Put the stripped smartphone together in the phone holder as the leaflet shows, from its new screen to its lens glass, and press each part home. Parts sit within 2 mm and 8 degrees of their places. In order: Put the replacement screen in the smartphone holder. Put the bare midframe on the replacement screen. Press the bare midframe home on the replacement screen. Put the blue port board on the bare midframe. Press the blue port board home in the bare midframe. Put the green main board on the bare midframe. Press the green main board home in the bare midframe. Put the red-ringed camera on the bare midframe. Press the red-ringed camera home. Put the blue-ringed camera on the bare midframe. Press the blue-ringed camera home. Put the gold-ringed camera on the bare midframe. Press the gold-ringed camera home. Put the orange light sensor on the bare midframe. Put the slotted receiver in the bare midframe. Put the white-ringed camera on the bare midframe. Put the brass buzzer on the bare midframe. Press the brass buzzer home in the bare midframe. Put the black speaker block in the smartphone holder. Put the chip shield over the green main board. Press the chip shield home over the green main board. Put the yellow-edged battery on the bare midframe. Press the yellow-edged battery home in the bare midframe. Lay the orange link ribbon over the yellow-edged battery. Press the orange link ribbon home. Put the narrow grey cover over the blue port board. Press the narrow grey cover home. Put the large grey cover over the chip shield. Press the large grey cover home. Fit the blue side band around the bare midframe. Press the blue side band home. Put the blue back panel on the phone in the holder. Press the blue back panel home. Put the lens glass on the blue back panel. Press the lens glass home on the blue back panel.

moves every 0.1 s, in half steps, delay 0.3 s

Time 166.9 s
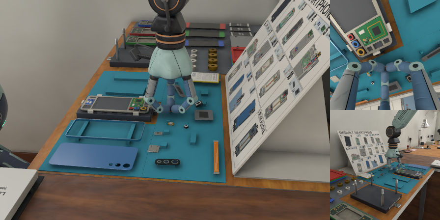C528 R500595426500600500589500546004t500490633i509505633m491505633e439472442

R500494500
R500488500i498498498
R500484500
R500488500
hold
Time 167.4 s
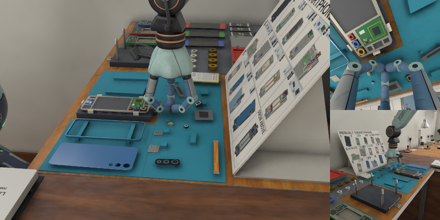C528 R500595426500600500589500546004t500490633i509505632m491505633e439471442

hold
hold
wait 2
R475494517502504500500
R451490533502508500500
R442492541500510500500
